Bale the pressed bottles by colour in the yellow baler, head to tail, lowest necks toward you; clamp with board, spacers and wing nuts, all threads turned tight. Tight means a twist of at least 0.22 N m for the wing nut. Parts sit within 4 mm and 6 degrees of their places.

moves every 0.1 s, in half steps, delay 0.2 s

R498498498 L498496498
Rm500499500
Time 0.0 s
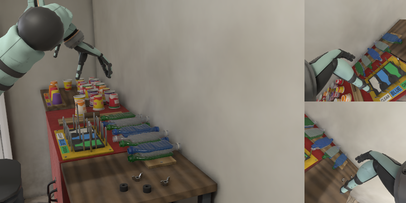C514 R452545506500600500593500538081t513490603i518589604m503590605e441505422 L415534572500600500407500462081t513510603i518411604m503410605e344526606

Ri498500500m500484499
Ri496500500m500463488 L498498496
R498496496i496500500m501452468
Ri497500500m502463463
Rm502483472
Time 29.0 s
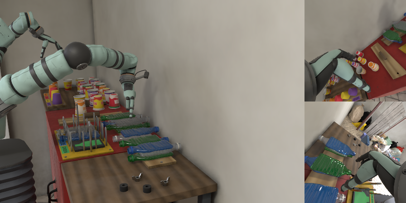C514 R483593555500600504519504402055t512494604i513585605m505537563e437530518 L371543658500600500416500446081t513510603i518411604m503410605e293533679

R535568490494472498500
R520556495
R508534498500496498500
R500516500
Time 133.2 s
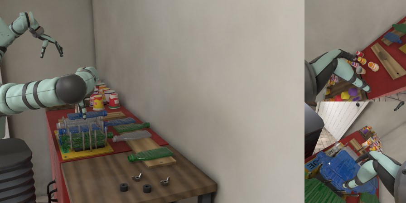C514 R424598578500600500463500593046t513500605i513579606m506538553e438551484 L371543658500600500416500446081t513510603i518411604m503410605e293532679

R498498500
hold
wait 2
R498508496
R498522496
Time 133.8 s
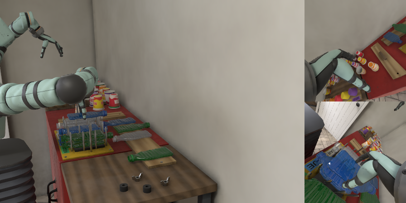C514 R424598578500600500463500593046t513500605i513579606m506538553e438551485 L371543658500600500416500446081t513510603i518411604m503410605e293532679

R500534496
R500540496500502500500e504514504
R498534498e504510506
R496524500500500500500e504508506
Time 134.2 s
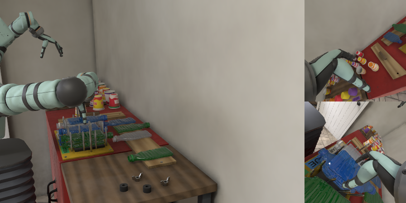C514 R424606578500600500463500593046t513500605i513579606m506538553e438553484 L371543658500600500416500446081t513510603i518411604m503410605e293532679

R498510500
hold
hold
hold
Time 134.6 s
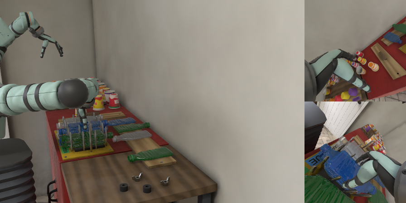C514 R424610578500600500463500593046t513500605i513579606m506538553e439554485 L371543658500600500416500446081t513510603i518411604m503410605e293532679

Rt499506501i500494501
R498500500t500502500i500498500
Rt500499500i500501500
R498498498i500501500
Rt500498500i500502500
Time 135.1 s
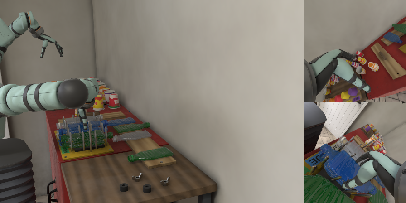C514 R424610578500600500463500593047t513499605i513579606m506538553e439554485 L371543658500600500416500446081t513510603i518411604m503410605e293532679

Rt500498500i500502500
Rt500495500i500505500m500500501
Rm500499505
Rm500499506
Ri500501500m500499506
Rt500501500i500499500m500500505
R498496498
